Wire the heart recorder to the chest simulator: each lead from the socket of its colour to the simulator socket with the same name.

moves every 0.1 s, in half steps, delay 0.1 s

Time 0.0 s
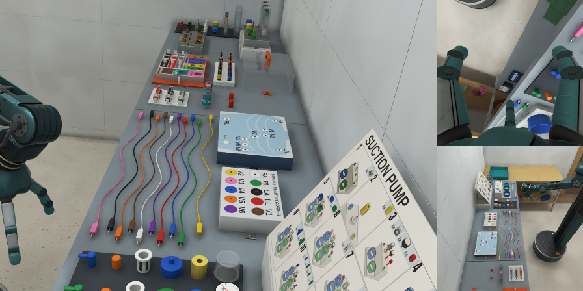C528 R413650429500600500599500490148t500416653i573542653m427542653e378572462

hold
Rt500506500i495497500m505497500
R500502500t500512500i490494500m510494500
R500504500t500511500i490494500m510494500
Rt500509500i491495500m509495500
Rt500506500i491495500m509495500
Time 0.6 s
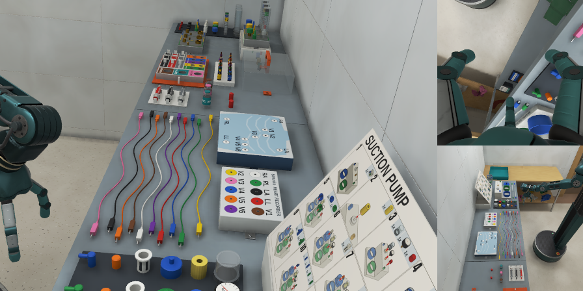C528 R413651429500600500599500490127t500428653i562536653m438536653e378571461

Rt500505500i491495500m509495500
Rt500505500i491495500m509495500
Rt500507500i491495500m509495500
Rt500508500i490494500m510494500
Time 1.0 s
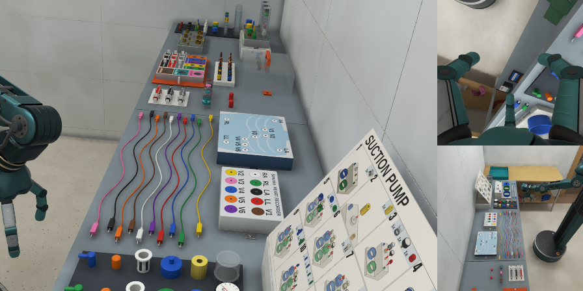C528 R413650429500600500599500490106t500435653i552530653m448530653e378571461

Rt500508500i490494500m510494500
Rt500508500i490494500m510494500 B501500502
Rt500508500i490494500m510494500 B502500508
Rt500508500i489494500m511494500 B504500517
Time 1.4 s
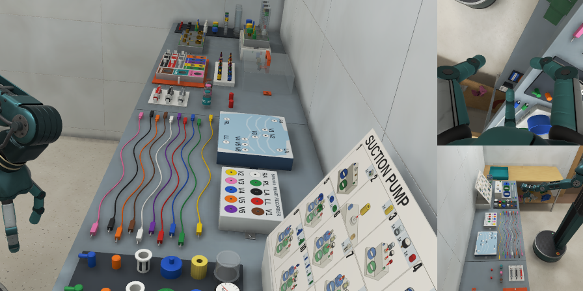C528 R413650429500600500600500490081t500446653i540523653m460523653e378571461

Rt500510500i489494500m511494500 B507500527
R503500504t500512500i489493500m511493500 B509500535
Rt500512500i489493500m511493500 B511500543
Rt500513499i489493499m511493499 B513501550
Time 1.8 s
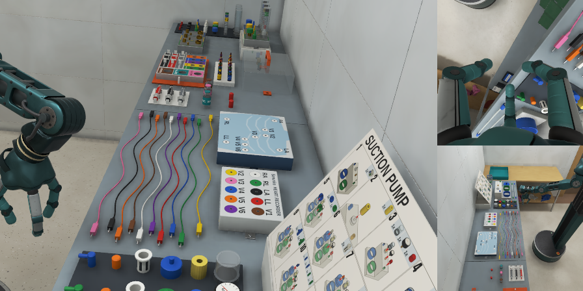C528 R422650439500600500600500498052t500459653i527515653m473515653e384571467

Rt500513499i494497499m506497499 B515501557
Rt500513500i495497500m505497500 B517501562
Rt500512500 B518501566
R502500502t500503498i492495497m508495497 B519501572
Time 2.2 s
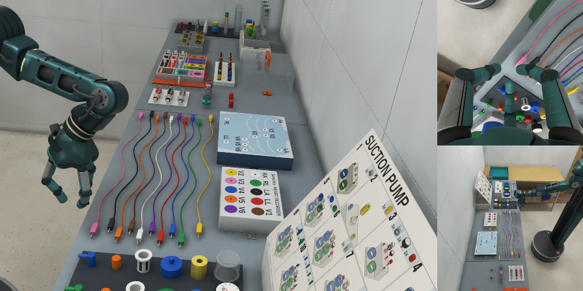C528 R438650462500600500599500516028t500475653i518510653m482510653e395571482

Rt500513493i480488488m520488488 B520501577
Rt500504499i496498498m504498498 B522502580
R498500502t500511497i491495495m509495495 B522502582
Rt500514494i485491490m515491490 B522502584
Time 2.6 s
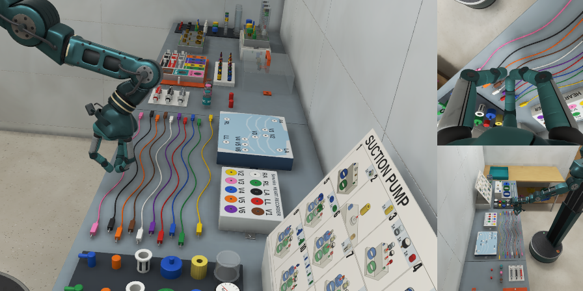C528 R453650496500600500593500538005t500485649i508504648m492504648e406571504

Rt500495503i509505504m491505504 B522502583
Ri511506505m489506505 B523502583
B522502582
B521502580
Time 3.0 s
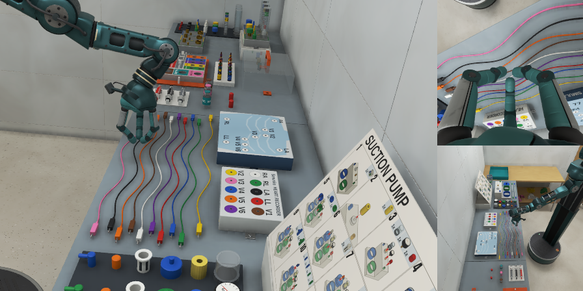C528 R459650535500600500580500560016t500483651i514508651m486508651e412571532

Ri502501501m498501501 B520502576
B520502572
B518501567
B517501561
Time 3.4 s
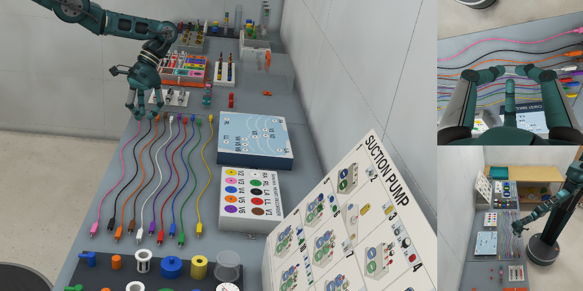C528 R457650571500600500565500576022t500481652i517510652m483510652e411571558

B515501556
B513501551
R500500498 B511501543
B509501535
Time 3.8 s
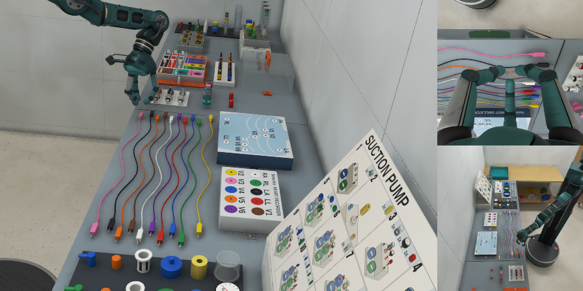C528 R450651596500600500552500586022t500481652i517510652m483510652e407571576

B507501526
R502498498 B505501519
B503501510
R502500498 B501501501
